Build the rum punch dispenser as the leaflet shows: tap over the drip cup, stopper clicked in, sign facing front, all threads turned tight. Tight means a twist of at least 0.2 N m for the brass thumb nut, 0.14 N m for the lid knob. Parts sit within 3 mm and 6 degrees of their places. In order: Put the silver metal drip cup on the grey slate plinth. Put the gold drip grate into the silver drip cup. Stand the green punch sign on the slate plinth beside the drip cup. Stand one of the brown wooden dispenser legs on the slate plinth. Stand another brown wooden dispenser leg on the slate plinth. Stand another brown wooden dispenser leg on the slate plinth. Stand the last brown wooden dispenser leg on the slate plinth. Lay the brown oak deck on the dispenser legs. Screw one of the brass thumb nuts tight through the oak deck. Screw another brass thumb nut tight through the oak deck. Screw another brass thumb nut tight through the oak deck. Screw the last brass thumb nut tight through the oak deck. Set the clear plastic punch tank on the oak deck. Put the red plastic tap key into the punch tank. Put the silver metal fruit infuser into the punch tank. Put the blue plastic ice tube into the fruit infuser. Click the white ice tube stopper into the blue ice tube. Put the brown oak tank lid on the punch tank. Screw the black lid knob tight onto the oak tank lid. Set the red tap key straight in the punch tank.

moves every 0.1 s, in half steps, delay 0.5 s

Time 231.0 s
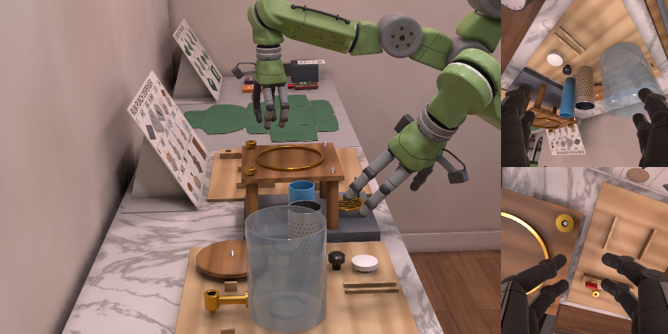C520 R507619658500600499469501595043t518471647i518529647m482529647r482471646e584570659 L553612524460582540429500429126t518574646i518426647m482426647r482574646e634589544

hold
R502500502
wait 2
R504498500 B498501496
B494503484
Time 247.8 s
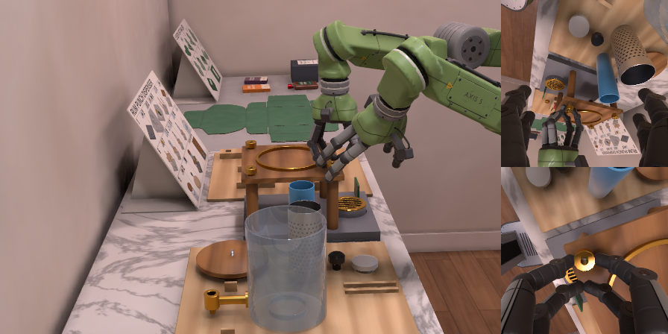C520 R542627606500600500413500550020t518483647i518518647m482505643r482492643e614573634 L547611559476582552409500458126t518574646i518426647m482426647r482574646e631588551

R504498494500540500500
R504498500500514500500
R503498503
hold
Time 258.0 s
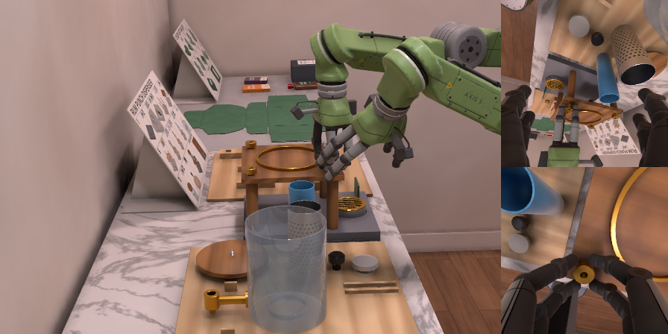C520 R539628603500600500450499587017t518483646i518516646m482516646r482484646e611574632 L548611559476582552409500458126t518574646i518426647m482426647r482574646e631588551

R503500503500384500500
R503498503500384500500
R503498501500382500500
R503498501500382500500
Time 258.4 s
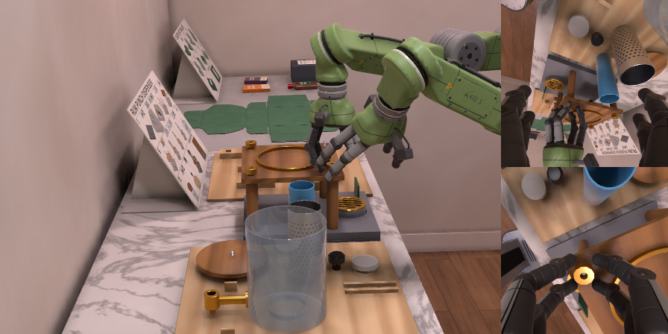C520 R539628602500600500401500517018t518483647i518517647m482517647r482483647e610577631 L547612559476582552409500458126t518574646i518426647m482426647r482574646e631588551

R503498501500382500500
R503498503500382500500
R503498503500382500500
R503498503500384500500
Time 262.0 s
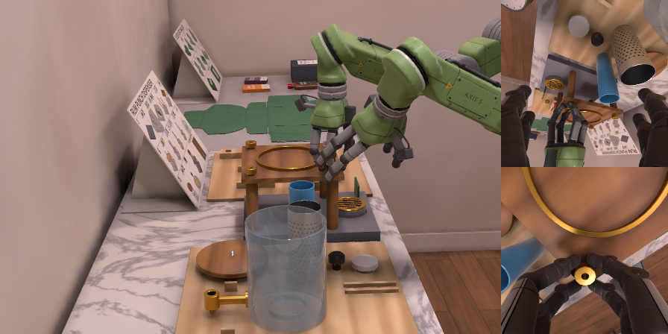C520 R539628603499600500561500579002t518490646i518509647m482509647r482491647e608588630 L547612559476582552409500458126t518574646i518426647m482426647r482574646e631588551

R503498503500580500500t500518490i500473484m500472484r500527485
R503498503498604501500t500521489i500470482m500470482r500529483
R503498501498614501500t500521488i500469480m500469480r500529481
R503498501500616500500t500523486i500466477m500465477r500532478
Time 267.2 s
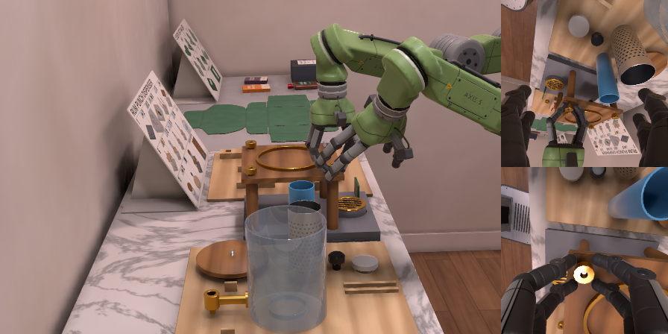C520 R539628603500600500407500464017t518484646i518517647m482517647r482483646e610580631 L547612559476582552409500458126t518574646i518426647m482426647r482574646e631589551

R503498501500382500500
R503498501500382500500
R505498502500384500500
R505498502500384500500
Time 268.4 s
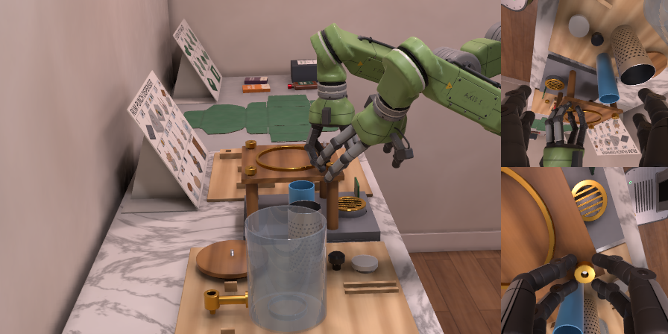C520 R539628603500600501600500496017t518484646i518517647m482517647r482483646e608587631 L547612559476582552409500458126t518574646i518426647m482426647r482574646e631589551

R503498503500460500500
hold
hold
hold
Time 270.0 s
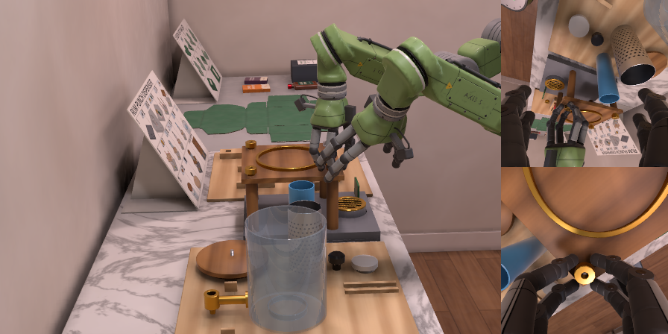C520 R539628602500600500559499581009t518487646i518513647m482512647r482487647e607589630 L547612559476582552409500458126t518574646i518426647m482426647r482574646e631589551

R503498503498532501500t500505498i500492496m500491496r500508496
R503498501500552500500t500516492i500477487m500476486r500523487
R503498501500580500500t500520489i500471482m500470481r500529482
R503496501500602500500
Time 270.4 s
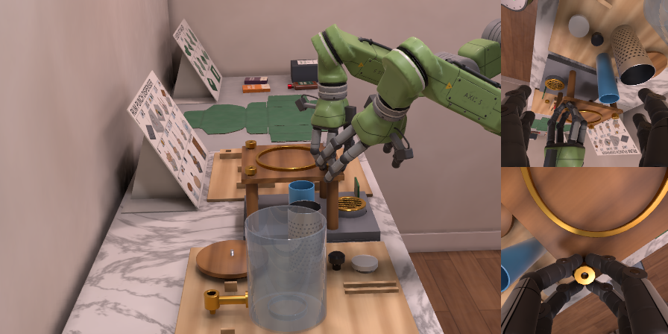C520 R539628602500600501561499579001t518492646i518508647m482508647r482492647e607589630 L547612559476582552409500458126t518574646i518426647m482426647r482574646e631589551

R503496503500614500500t500520489i500471482m500470481r500528483
R505496502500616500500t500522487i500468479m500466478r500531480
R504496500500616500500t500523485i500468477m500463474r500534476
R503496501500618500500t500525484i500466475m500463473r500534475
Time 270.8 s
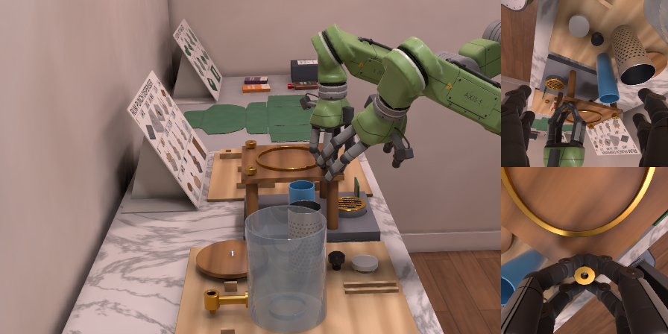C520 R539628603500600500582500557000t518494646i518505646m482506647r482495646e608588630 L547612559476582552409500458126t518574646i518426647m482426647r482574646e631589551

R503496501500618500500e501488502
R503496501501616502500
R503496501501616502500t499525484
R503496503500616500500
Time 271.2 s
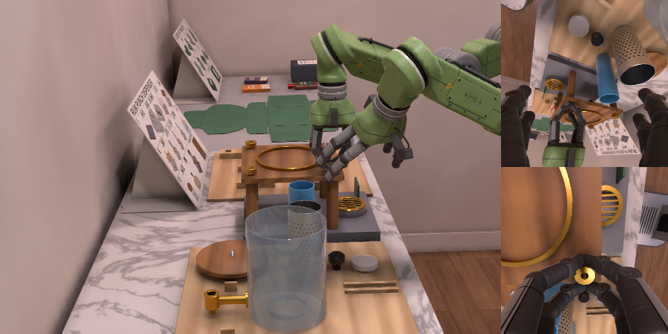C520 R539628603500600500598500478000t519495646i518502645m482505646r482498645e609585631 L547612559476582552409500458126t518574646i518426647m482426647r482574646e631589551

R503496503498616501500m500462472
R503496503498616501500e501488502
R503496501500616500500
R503496501500616500500
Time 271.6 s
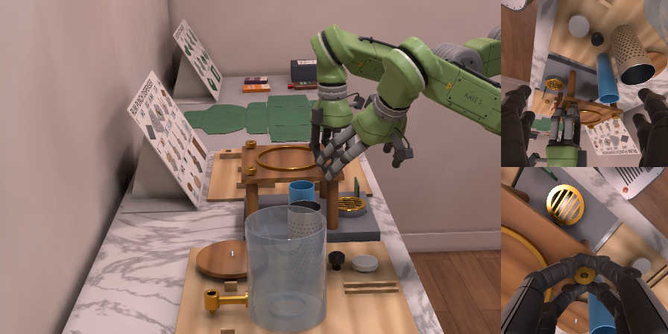C520 R539628603500600501546501411000t519495646i518502645m482505647r482498645e609583631 L547612559476582552409500458126t518574646i518426647m482426647r482574646e631589551

R503496501500618500500
R503496503500618500500
R503496503500616500500t499527483e500486500
R503496501501616502500
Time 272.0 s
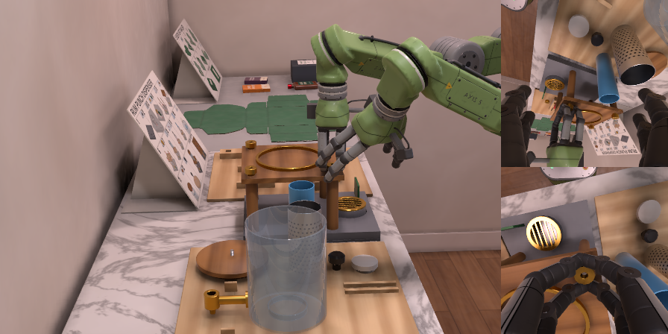C520 R539628603500600500462500407000t519495646i518502645m482506647r482499644e610579631 L547612559476582552409500458126t518574646i518426647m482426647r482574646e631589551

R504496500501616502500m500461471r500531477
R505496502498616501500e500486500
R503496503498618501500e498496501
R503496501500618500500e497498499
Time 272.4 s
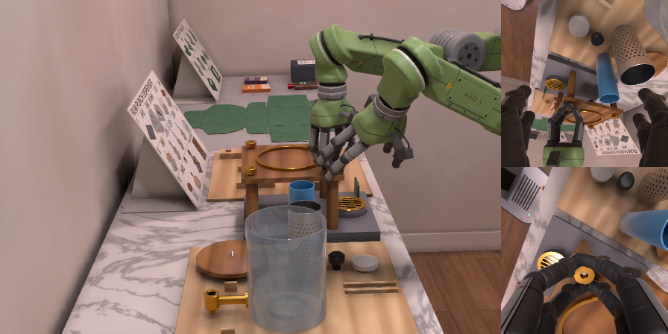C520 R539628603500600501402501479000t519494646i518501644m482506647r482500644e610575631 L547612559476582552409500458126t518574646i518426647m482426647r482574646e631589551

R503496501500616500500t499528482e497498497
R503496501500612500500m500459470e497498499
R503496501501596502500
R503496501501574502500
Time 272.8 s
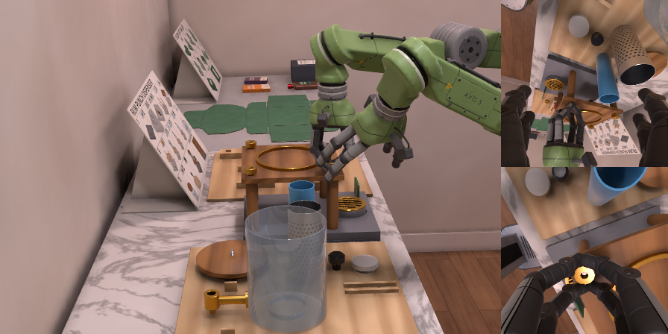C520 R539628603500600500421500561000t519493647i518501644m482507648r482499644e611573632 L547612559476582552409500458126t518574646i518426647m482426647r482574646e631589551

R503496501500540500500
R503496501500514500500t499526484i500470479m500462473r500529480
Rt499521488i500476485m500468480r500522486
Rt499522488i500475484m500467479r500524485
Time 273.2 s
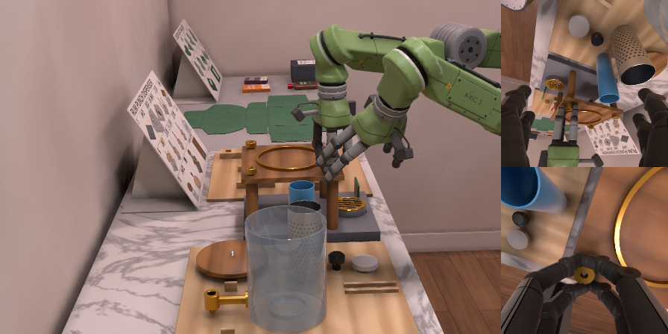C520 R539628603500600500481500598000t519493647i518501644m482507648r482500644e611572632 L547612559476582552409500458126t518574646i518426647m482426647r482574646e631589551

Rt499523487i500473483m500465477r500525484
R503498503500496500500t499516491i500482489m500474484r500517490
R503498503500488500500t500502497i500500498m500493494r500499499
R503496501500470500500t500492499i500513501m500508498r500485502
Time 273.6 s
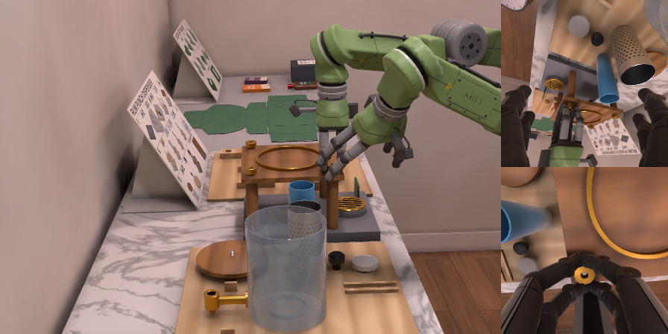C520 R539628603500600501507499600000t519493647i518502645m482508648r482500644e611571632 L547612559476582552409500458126t518574646i518426647m482426647r482574646e631589551

R503496501500450500500t500492500i500514502m500509499r500484503e496514500 Le497498499
R503496501498420501500i500514503m500511501r500485503
R505500502500396500500i500507502m500507502r500490502
R503500503500384500500m500503501r500497501
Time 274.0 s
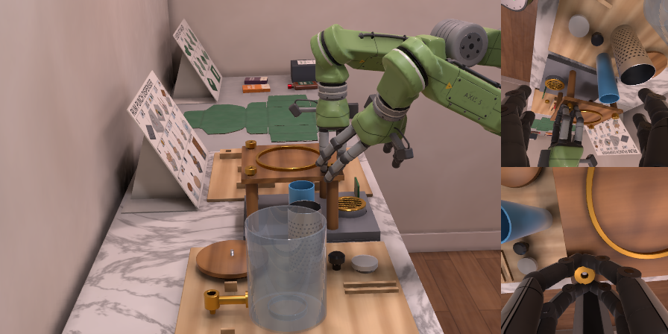C520 R539628603500600501505499600000t519492647i518502645m482507648r482500644e611571632 L547612559476582552409500458126t518574646i518426647m482426647r482574646e631589551

R503500503499382498500
R503498503500382500500m500499500r500501500
R503498503500382500500i500499500
R505500502500382500500
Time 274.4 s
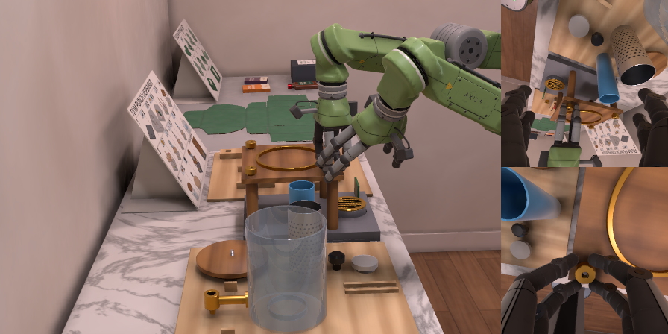C520 R539628602500600500459500591015t519484647i518516646m482515646r482484646e611575632 L547612559476582552409500458126t518574646i518426647m482426647r482574646e631588551

R503498501500382500500
R503500501500382500500
R503498501500382500500
R503498503500382500500
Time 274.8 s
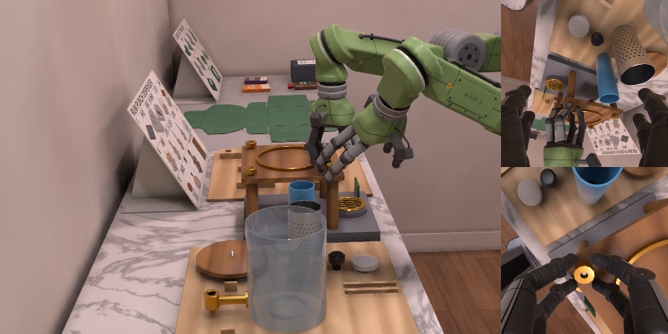C520 R539628603500600500401500516017t519484647i518517647m482517647r482483647e610578631 L547612559476582552409500458126t518574646i518426647m482426647r482574646e631588551

R503498503500382500500
R503498503500382500500
R503498501500382500500
R504498500500382500500
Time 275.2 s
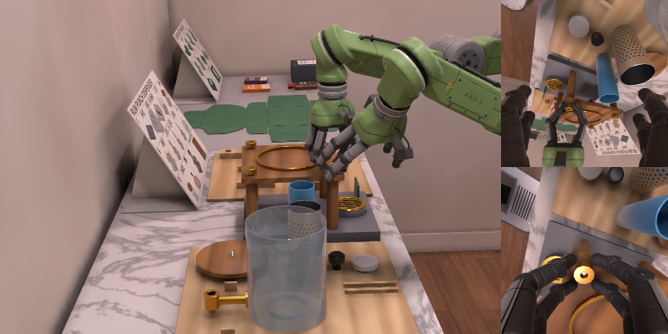C520 R539628602500600500424500435016t519484647i518516647m482516647r482483647e610581631 L547612559476582552409500458126t518574646i518426647m482426647r482574646e631588551

R503498503500382500500
R503498503500382500500
R503498503500382500500
R504498500500382500500
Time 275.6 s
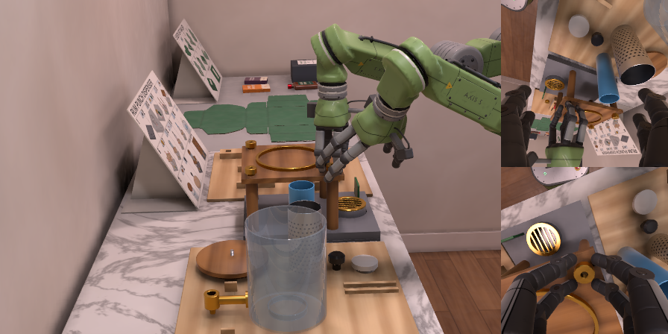C520 R539628603500600500491500400016t519484647i518516647m482516647r482483647e609584631 L547612559476582552409500458126t518574646i518426647m482426647r482574646e631588551

R503498501500382500500
R503498501500382500500
R503498503500382500500
R505498502500382500500
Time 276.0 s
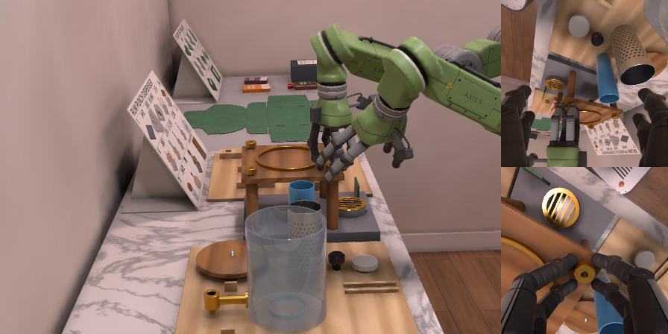C520 R539628603500600500571500429016t519484647i518516647m482516647r482483647e608586631 L547612559476582552409500458126t518574646i518426647m482426647r482574646e631588551

R505498502498386501500
R503496501498404501500
R503498503500428500500
R503498503500460500500
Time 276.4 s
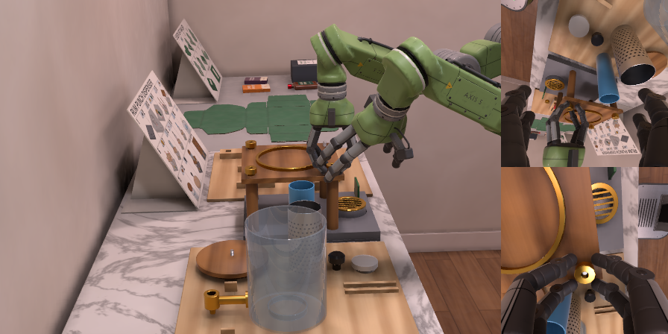C520 R539628602500600500600500509016t519484647i518516647m482516647r482483647e608588630 L547612559476582552409500458126t518574646i518426647m482426647r482574646e631588551

hold
R503498501
hold
hold
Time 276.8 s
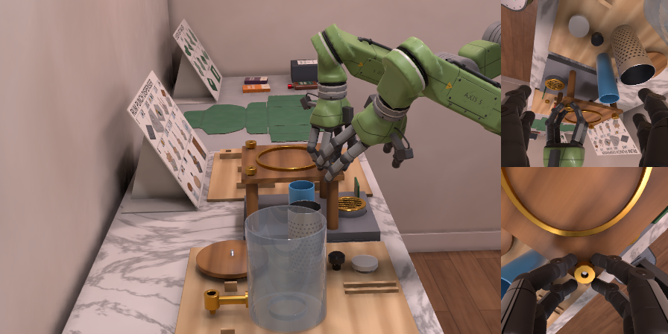C520 R539628603500600500565500576016t519484647i518516647m482516647r482483647e607589630 L547612559476582552409500458126t518574646i518426647m482426647r482574646e631588551

Rt500503500i500496500m500496500r500504500
Rt500506500i500494500m500494500r500506500
R505498502500502500500i500494500r500506500
Rt500506500i500494500m500494500r500506500
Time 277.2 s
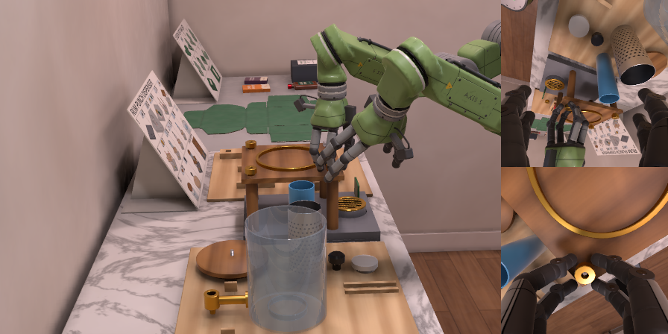C520 R539628602500600500556500583016t519484647i518516647m482516647r482483647e607589630 L547612559476582552409500458126t518574646i518426647m482426647r482574646e631588551

R503498503500502500500t500506500i500494500m500494500r500506500
R503498503500504500500t500506500i500494500m500494500r500506500
R503498503500508500500t500503499i500495498m500495498r500505498
R503498501500514500500t499512494i500482491m500482491r500517491
R503498501500532500500t499518490i500473484m500473485r500526485
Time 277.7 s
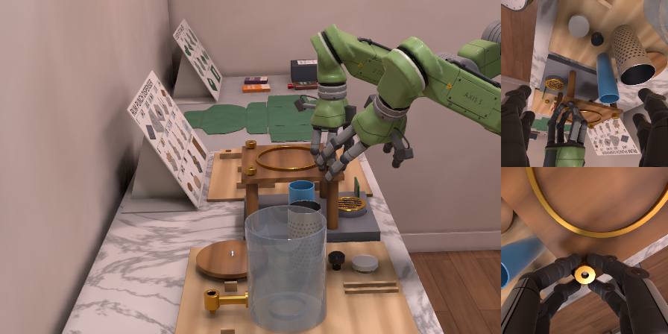C520 R539628602500600500557500582002t519491647i518509647m482510647r482490647e607589630 L547612559476582552409500458126t518574646i518426647m482426647r482574646e631588551

R503496501501552502500t500521488i500470482m500470482r500529483
R503496503501580502500t500520489
R505496502500604500500t500519489i500472483m500471482r500526484
R503496501498616501500i500472482m500471481
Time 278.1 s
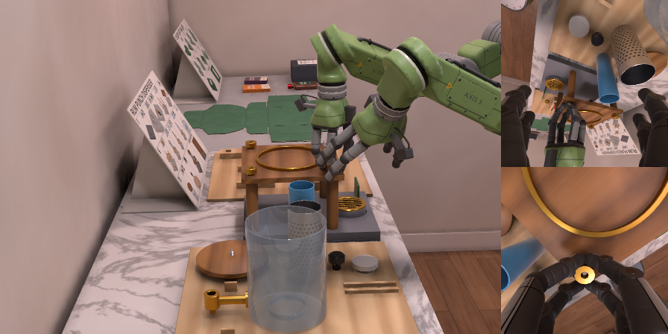C520 R539628603500600501562499578000t519494647i518506647m482506647r482494646e607589630 L547612559476582552409500458126t518574646i518426647m482426647r482574646e631588551

R503496501501618502500t499522487i500469479m500467478r500529481
R503496503500618500500t499524485i500466476m500464474r500532478
R503496503500620500500t499526483i500465474m500462472r500533476
R503496501500620500500e502488499
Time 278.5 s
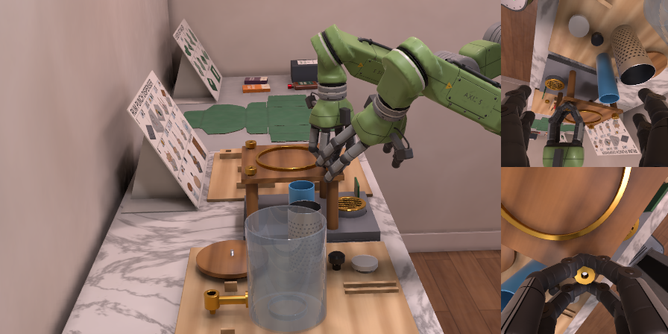C520 R539628603500600501594499533000t519496646i518503646m482505647r482498645e608588630 L547612559476582552409500458126t518574646i518426647m482426647r482574646e631588551

R504496500501618502500
R504496500500618500500m500462472
R503496501500618500500t499526483
R503496501500620500500
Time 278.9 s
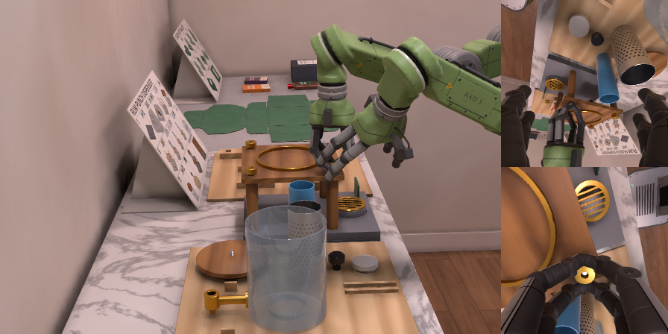C520 R539628603500600500586500448000t519497646i518503646m482505647r482499644e609585631 L547612559476582552409500458126t518574646i518426647m482426647r482574646e631588551

R503496501499620503500e501488502
R503496503499618503500
R503496503500618500500t499525484i500465475r500531478
R503496501500618500500m500462472
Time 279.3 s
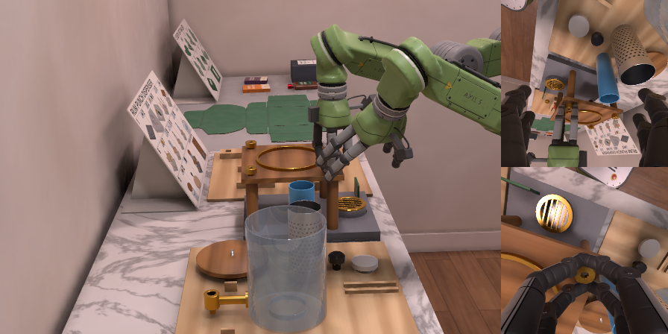C520 R539628603500600501515501401000t519496646i518503646m482506647r482499644e609582631 L547612559476582552409500458126t518574646i518426647m482426647r482574646e631588551

R503496501500618500500t499527483i500464474m500461471r500532477e496482501
R503498501500620500500t499525485i500467477m500463474r500529480
R503498503500616500500t499518490i500476485m500472483r500520488
R505498502501598502500t499518490i500477486m500472483r500519489e501488502
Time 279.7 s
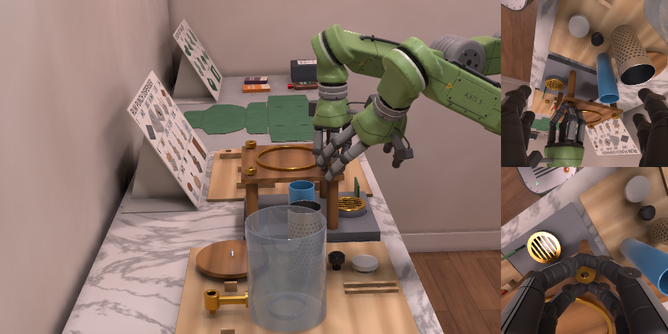C520 R539628603500600501426500433000t519495646i518503646m482506648r482499644e610578631 L547611559476582552409500458126t518574646i518426647m482426647r482574646e631588551

R504498500499574503500t499520489i500474484m500469481r500521488e500500500
R504498500500540500500t499522487i500470480m500464476r500525484
R506498500500514500500t499525484i500468477m500460472r500528480
R506498500t499525484i500470478m500461473r500526481
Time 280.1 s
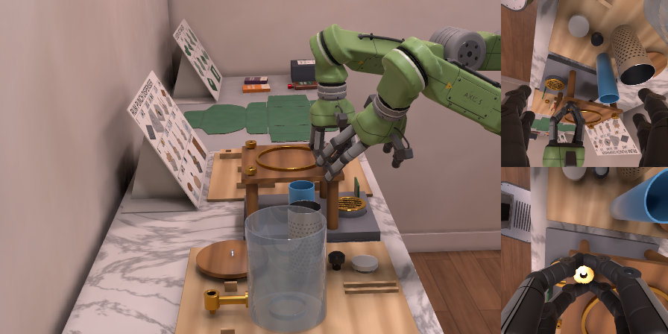C520 R539628603500600501400500503000t519494647i518503646m482508648r482500644e610574631 L547612559476582552409500458126t518574646i518426647m482426647r482574646e631588551

Ri500470479r500526482
Rt499524485i500471480m500462474r500525482
R504498500500496500500t499515490i500482488m500473483r500514490
R506498500500488500500t499496497i500505498m500496494r500492500
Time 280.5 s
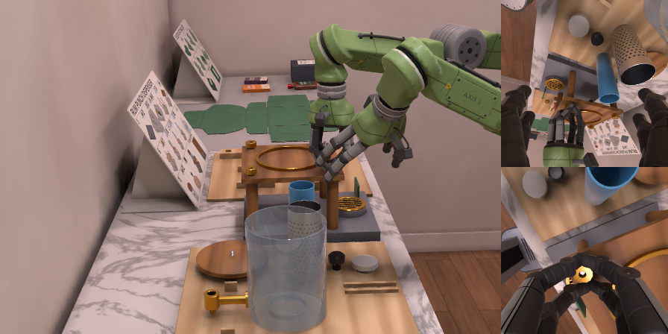C520 R539628603500600501407500537000t519495647i518501645m482509648r482501643e611573632 L547612559476582552409500458126t518574646i518426647m482426647r482574646e631588551

R506498500500470500500t499483500i500522502m500513498r500476503
R506496500500450500500t499480501i500525503m500515499r500475504e496514500 Le496498500
R506496500500422500500t499481502i500525503r500475505
R505500502500398500500t500493501i500511501
R503498501500388500500t500499500i500502500r500496500
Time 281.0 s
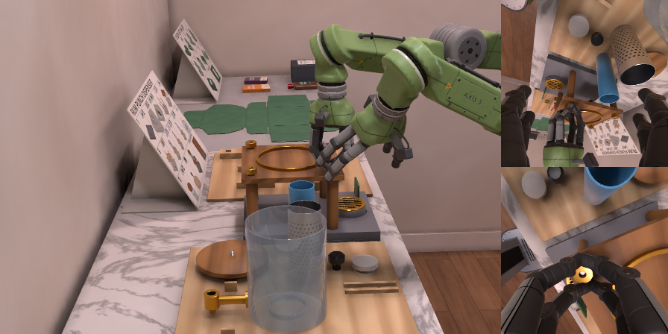C520 R539628603500600501406500535000t519494646i518501644m482509648r482501643e611574632 L547612559476582552409500458126t518574646i518426647m482426647r482574646e631588551

R501500502500388500500t500502500
R501500504500388500500r500501500
R503498503499388498500e493520498 Le497498499
R505498502500388500500
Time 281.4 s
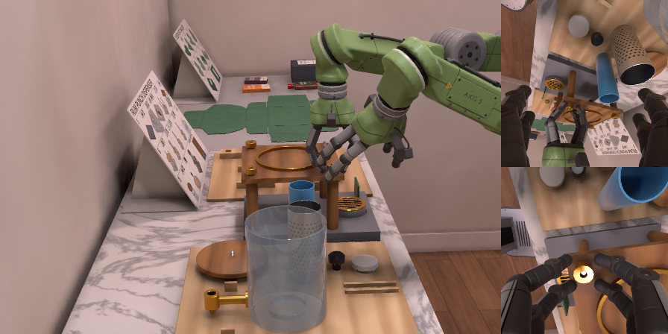C520 R539628602500600501400500491035t518474646i518525646m482523647r482477646e610577631 L548611559476582552409500458126t518574646i518426647m482426647r482574646e631588551

R503498501500388500500
R504498500500388500500
R503496501500386500500
R500500500500388500500
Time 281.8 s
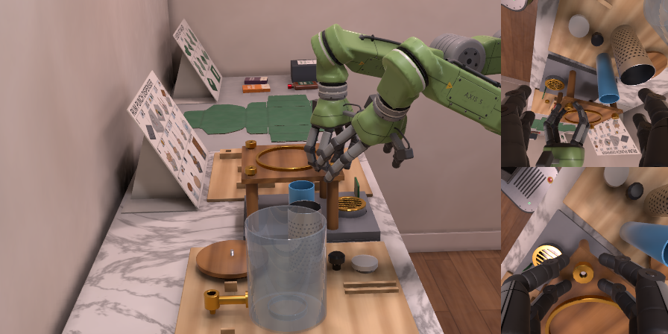C520 R539628603500600500440500420034t518475647i518525646m482525647r482475646e610581631 L547612559476582552409500458126t518574646i518426647m482426647r482574646e631588551

R496500495500388500500
R498500488500388500500
R500498483500392500500
R504498483500410500500
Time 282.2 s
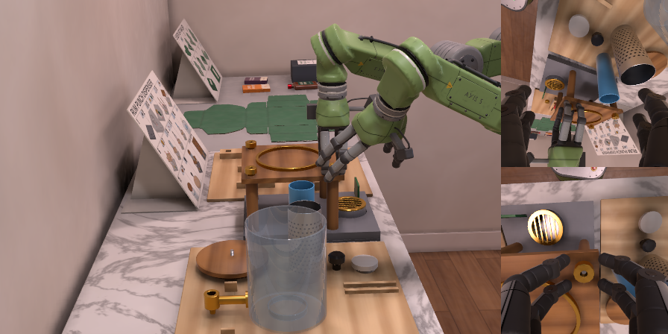C520 R539628602500600500519500402034t518475647i518525646m482525647r482475646e609584631 L547611559476582552409500458126t518574646i518426647m482426647r482574646e631588551

R506498487498436501500
R507498495498466501500
R504498500501488502500
R503498503
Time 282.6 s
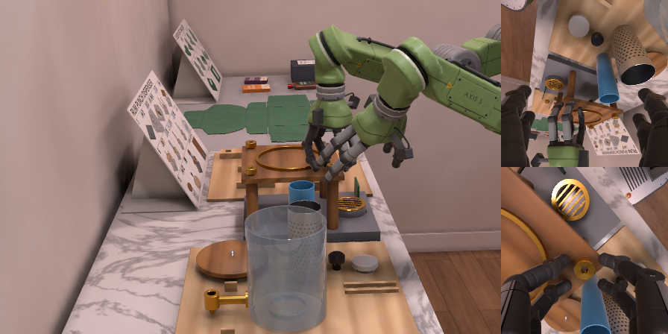C520 R538629600500600500585500448034t518475647i518525646m482525647r482475646e607584629 L547612559476582552409500458126t518574646i518426647m482426647r482574646e631588551

hold
Rt500503500i500498500m500497500r500502500
R505498502t500505500i500495500m500495500r500505500
R506498504497500499500t500505500m500495500
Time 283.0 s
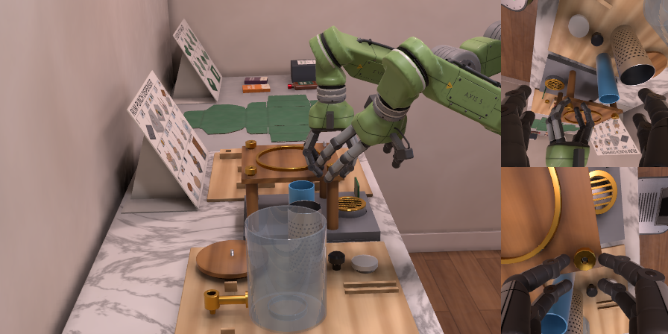C520 R538628598500600500599500486034t518475647i518525646m482525647r482475646e607585628 L547612559476582552409500458126t518574646i518426647m482426647r482574646e631588551

Rt500505500i500495500m500495500r500505500
Rt500505500i500495500m500495500r500505500
Rt501500500i500495500m500495500r500505500
Rt500499500i500501500m500495500r500505500
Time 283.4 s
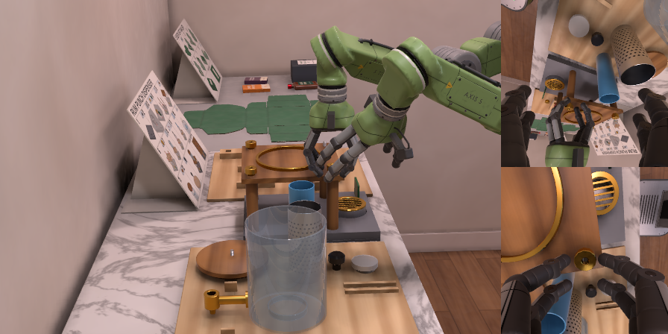C520 R538629598500600501599501486030t518478647i518523646m482523647r482477646e607585628 L547612559476582552409500458126t518574646i518426647m482426647r482574646e631588551

Rm500495500r500505500
Ri500501499m500495500r500505500
Rm500495500r500505500
Rm500495500r500505500
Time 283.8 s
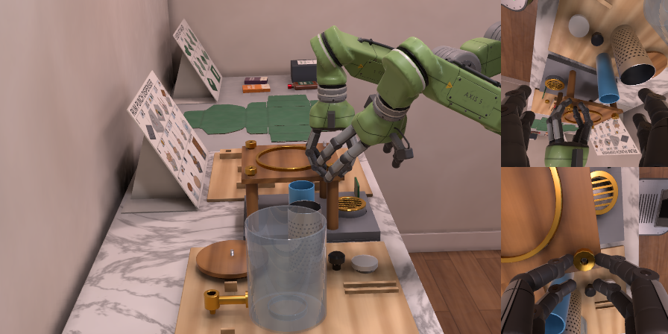C520 R539628598500600500599500486023t518481647i518520647m482517647r482483646e607585628 L547612559476582552409500458126t518574646i518426647m482426647r482574646e631588551

Rm500495500r500505500
Rm500495500r500505500
Rt500502500m500498500r500503500
R503498503500502500500t500515495i500482494m500482491r500517491
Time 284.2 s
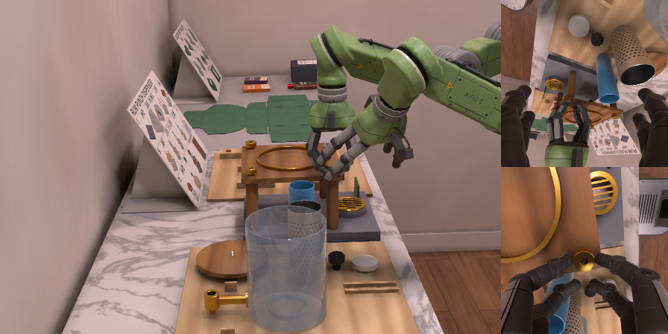C520 R539629598500600500599500486025t518479647i518521646m482511647r482488647e607585628 L547612559476582552409500458126t518574646i518426647m482426647r482574646e631588551

R501498502500514500500t500527487i500465482m500467477r500533477
R499498503500528500500t500535479i500456471m500458464r500542465e495498498
R499498503500538500500t501533481i500456472m500459466r500540467
R499496503500542500500
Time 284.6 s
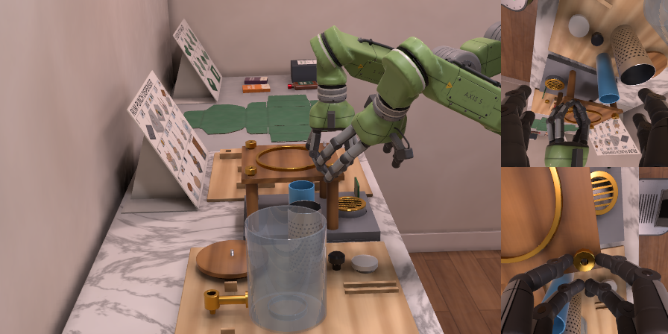C520 R539629598500600500599500486024t518480647i518521646m482507647r482493647e607585628 L547612559476582552409500458126t518574646i518426647m482426647r482574646e631588551

R500496504500540500500r500540468
R500496504500536500500
R501496504500522500500
hold
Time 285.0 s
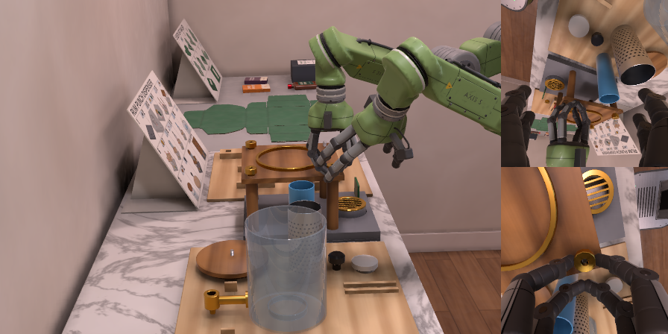C520 R538629598500600500595500469019t517483646i518518645m482504645r482495645e607585628 L547612559476582552409500458126t518574646i518426647m482426647r482574646e631589551

hold
R503496501501508502500
R503496501501514502500
R503496501500516500500
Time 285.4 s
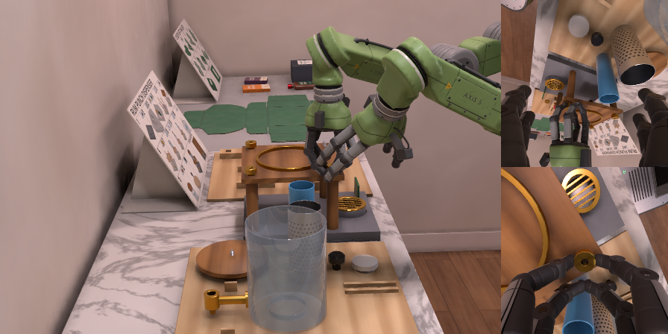C520 R537629599501600500585499448019t518483646i518518645m482504645r482495645e606584629 L547612559476582552409500458126t518574646i518426647m482426647r482574646e631589551

R503496503500516500500
R503496501
hold
hold
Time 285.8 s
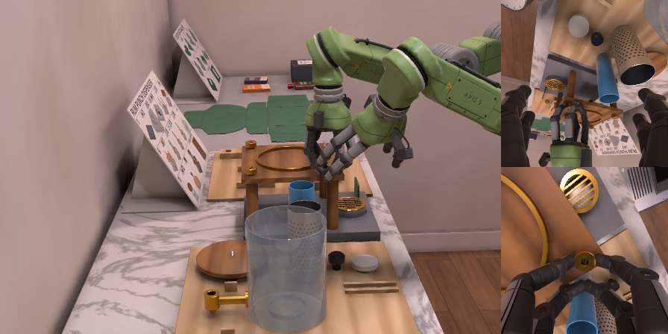C520 R537629599500600500583500444019t518483646i518518645m482504645r482495645e606584629 L547612559476582552409500458126t518574646i518426647m482426647r482574646e631589551

R503496501500508500500
R503496501500514500500
R501496502500516500500
R500496500498514501500
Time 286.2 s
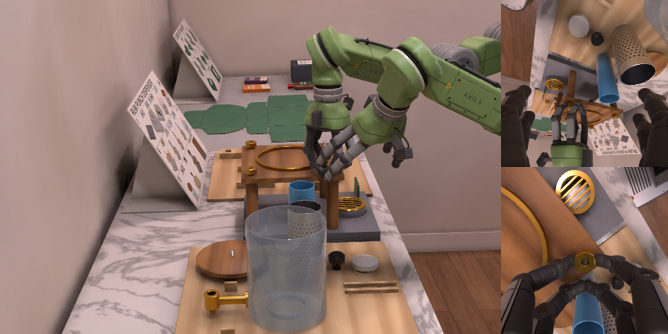C520 R536629599500600500580500440019t518483646i518518645m482504645r482495645e606583629 L547611559476582552409500458126t518574646i518426647m482426647r482574646e631589551

hold
R499498498500504500500
hold
hold
